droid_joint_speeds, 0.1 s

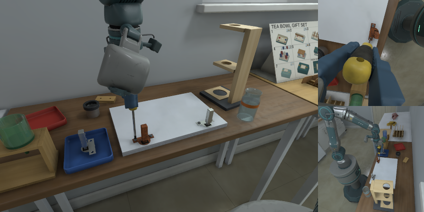R joints -11 8 119 0 52 -65, 447 80 152, 1 0 -100, -97 23 -1, 27. Torso joints 55. Base. Camera 88 210 378, 73 -43 -53, -50 -86 1

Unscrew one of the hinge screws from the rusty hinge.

[0.02, -0.03, 0.04, 0.00, -0.03, -2.23, 0.79, 0.000, 0.000, 0.000, 0.00]
